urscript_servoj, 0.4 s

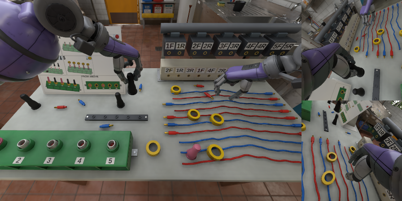R joints 98 77 -67 108 101 -58 -27, 487 -283 918, 0 0 -100, 62 79 1, 32, tips 15 24 124, 24 71 125, 7 71 125, -10 40 66. L joints 103 44 -57 116 78 -78 13, 491 68 992, 0 0 -100, -60 80 0, 18, tips 15 -31 124, 23 -65 125, 6 -64 125, -10 -40 65. Torso joints 369. Base. Head 0 50. Camera 182 -1 1244, 64 0 -77, 0 -100 0
servoj([1.7074, 1.3522, -1.1702, 1.8861, 1.7681, -1.0078, -0.4658]) # right
rq_move(170) # right
set_thumb([0.015, 0.024, 0.124]) # right
set_index([0.024, 0.071, 0.125]) # right
set_middle([0.007, 0.071, 0.125]) # right
set_ring([-0.010, 0.040, 0.066]) # right
servoj([1.7958, 0.7740, -0.9897, 2.0247, 1.3662, -1.3617, 0.2330]) # left
rq_move(208) # left
set_thumb([0.015, -0.031, 0.124]) # left
set_index([0.023, -0.065, 0.125]) # left
set_middle([0.006, -0.064, 0.125]) # left
set_ring([-0.010, -0.040, 0.065]) # left
set_torso([0.369])
set_base([0.000, 0.000, 0.0000])
set_head([-0.0004, 0.8712])

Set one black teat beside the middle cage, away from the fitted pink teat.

servoj([1.7080, 1.3526, -1.1701, 1.8895, 1.7661, -1.0078, -0.4623]) # right
servoj([1.7949, 0.7768, -0.9884, 2.0270, 1.3670, -1.3610, 0.2328]) # left
rq_move(215) # left
set_thumb([0.015, -0.033, 0.124]) # left
set_index([0.023, -0.064, 0.125]) # left
set_middle([0.006, -0.062, 0.125]) # left
set_base([-0.037, 0.029, -0.0016])
